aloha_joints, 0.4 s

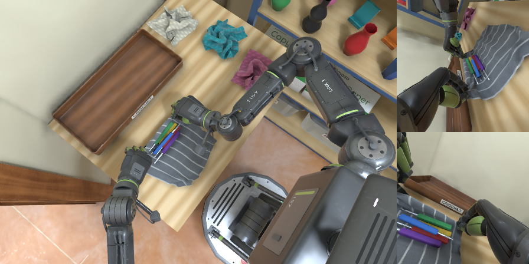R joints 73 41 -99 120 3 -74 106, 520 -92 57, 44 16 -88, 90 -8 44, 0, tips 15 42 125, 22 49 125, 4 49 127, -12 47 122, -27 49 109. L joints 54 45 -55 107 73 -52 -46, 522 101 85, 50 -7 -86, -5 99 -11, 0, tips 16 -42 123, 22 -56 125, 4 -54 125, -13 -50 122, -28 -52 110. Torso joints 382. Base. Camera 295 96 933, 14 -21 -97, -81 -59 1
[0.940, 0.790, -0.966, 1.864, 1.280, -0.904, -0.805, 0.00, 0.016, -0.042, 0.123, 0.022, -0.056, 0.125, 0.004, -0.054, 0.125, -0.013, -0.050, 0.122, -0.028, -0.052, 0.110, 1.273, 0.709, -1.727, 2.093, 0.050, -1.295, 1.842, 0.00, 0.015, 0.042, 0.125, 0.022, 0.049, 0.125, 0.004, 0.049, 0.127, -0.012, 0.047, 0.122, -0.027, 0.049, 0.109, 0.382, 0.000, 0.000, 0.000]

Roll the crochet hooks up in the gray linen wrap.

[0.890, 0.829, -0.963, 1.950, 1.196, -0.849, -0.768, 0.00, 0.016, -0.050, 0.119, 0.021, -0.048, 0.122, 0.004, -0.051, 0.124, -0.013, -0.050, 0.122, -0.028, -0.051, 0.110, 1.248, 0.728, -1.750, 2.131, -0.056, -1.308, 1.851, 0.00, 0.016, 0.060, 0.119, 0.020, 0.039, 0.121, 0.005, 0.043, 0.124, -0.012, 0.047, 0.122, -0.028, 0.049, 0.109, 0.382, 0.000, 0.000, 0.000]
